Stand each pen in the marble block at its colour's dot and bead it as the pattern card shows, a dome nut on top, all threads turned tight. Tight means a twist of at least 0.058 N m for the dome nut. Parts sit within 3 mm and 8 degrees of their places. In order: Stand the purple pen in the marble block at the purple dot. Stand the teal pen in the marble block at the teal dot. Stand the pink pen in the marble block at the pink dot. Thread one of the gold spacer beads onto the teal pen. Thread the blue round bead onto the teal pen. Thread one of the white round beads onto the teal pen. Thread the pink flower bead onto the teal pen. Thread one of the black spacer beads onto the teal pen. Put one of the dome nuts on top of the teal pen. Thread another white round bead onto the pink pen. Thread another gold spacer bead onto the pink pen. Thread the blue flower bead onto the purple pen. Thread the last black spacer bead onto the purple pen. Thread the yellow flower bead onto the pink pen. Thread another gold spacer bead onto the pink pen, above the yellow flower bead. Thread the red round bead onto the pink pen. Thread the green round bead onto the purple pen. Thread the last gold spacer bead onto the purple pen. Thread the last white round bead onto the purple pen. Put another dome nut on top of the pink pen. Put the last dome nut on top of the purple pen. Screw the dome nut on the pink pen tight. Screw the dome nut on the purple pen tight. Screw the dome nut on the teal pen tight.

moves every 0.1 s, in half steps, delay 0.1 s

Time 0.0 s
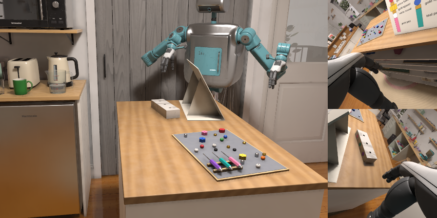C516 R510569741500600500450500413096t515488623i521606624m504606625e475559804 L658578675500600500550500586096t515512623i521394624m504394625e688571751

hold
Rm500498500
Ri498500500m500481499
Ri496500500m500456485
Ri495500500m501444462
Rm502457456
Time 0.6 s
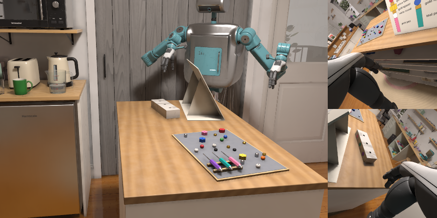C516 R510569741500600500450500413081t515488623i518606624m504563611e475559804 L658578675500600500550500586096t515512623i521394624m504394625e688571751

Ri498500500m502481468
hold
Rm501498493
Ri499499500m500500495
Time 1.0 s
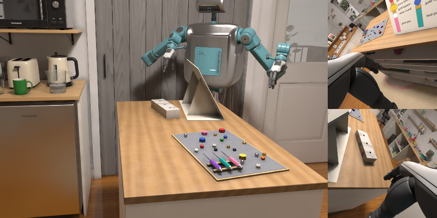C516 R510569741500600500450500413072t515488623i516605624m506544578e475559804 L658578675500600500550500586096t515512623i521394624m504394625e688571751

R487492498500496500500t500506501i499494501e487484509 L487490506499508501500
R469478495500488500500t500511501i500489501e467460523 L467472514495522507500
R457466493500482500500t500512501i500486501e454440535 L453460520492532509500
R452464494500480500500t500513500i500487500e456436541 L449456521492536509500
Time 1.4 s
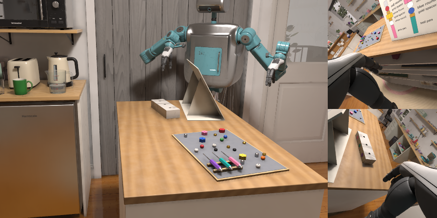C516 R504565740500600501457500410056t515498624i515594625m506544575e470551808 L652573678496600497561505579096t515512623i521394624m504394625e688571749

R451462493499480499500t500512500i500487500e468448542 L448456522492538509500
R451462493499480499500t500513500i500488500 L448456522494538511500
R451462493500480500500t500513500i500487500 L448456522494536511500
R451462493500480500500t500512500i500488500 L448454519494536511500
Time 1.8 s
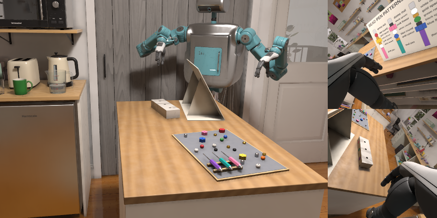C516 R494557739500600501471500404034t515512624i515578625m506544575e464542815 L640563682488599493580514559096t515512623i521394624m504394625e688569743

R454466493500482500500t500510500i500488500 L448456519494536511500
R458468495499484501500t500509500i500493500 L448456522494536511500
R472476495497488500500t500509500i500495500 L451458520494534511500
R487490498t500502499i500496499 L455460518492532509500
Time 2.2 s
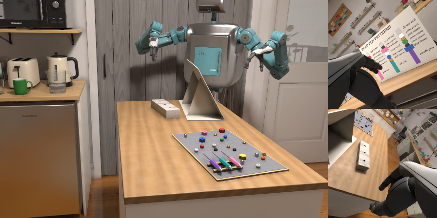C516 R486550737500600500482500402017t515524624i515568625m506544574e462538819 L629554687479597493591523535096t515512623i521394624m504394625e688565735

Rt501513497i502483496m500500497 L468472512495524507500
Rt500503500i500498500m500499500 L484488506
Rt500507499i500495499m500500499
Rt501516495i502488495m500500498
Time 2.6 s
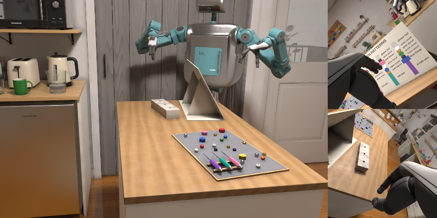C516 R485550737500600499483499402006t516531623i516560624m506543574e462538819 L624550688475597493593526525096t515512623i521394624m504394625e688563731

Rt499498501i499505501m500500501
B499502497
Rt499490503m500500502 B497506488
B494511477
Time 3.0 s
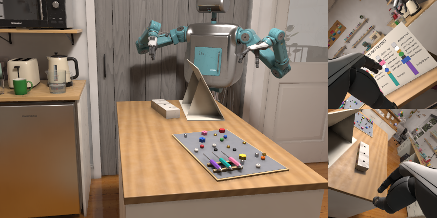C516 R485550739500600499481500402008t515530624i515564625m506543574e464538821 L623550688475597494594526523096t515512623i521394624m504394625e688563730

B490517466
B488523456
B486528446
B484531439
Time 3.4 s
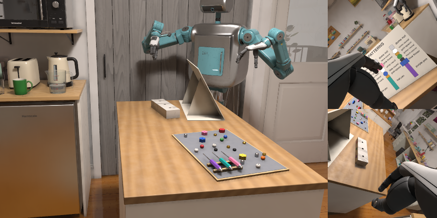C516 R489550753500600499468499405010t515529624i515565625m506544574e478538837 L619550684474597497596526511096t515512623i521394624m504394625e688563717

B483534433
B482537428
B481539425
B481539424
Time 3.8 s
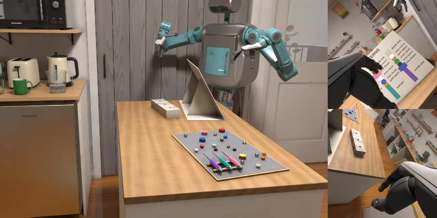C516 R499550774500600499448499414010t515529624i515565625m506544574e507538859 L611550679474597503596526490096t515512623i521394624m504394625e685563696

B481539424
B482538427
B483535431
B484532437
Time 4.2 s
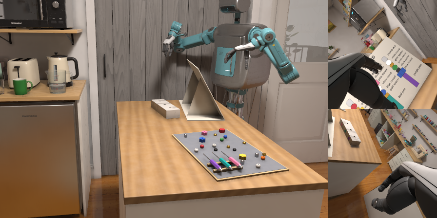C516 R514550794500600499430499428010t515529624i515565625m506544574e540538875 L601550676476597508591526468096t515512623i521394624m504394625e677563675

B485528444
L500500500 B487524452
B490519462
B493514473
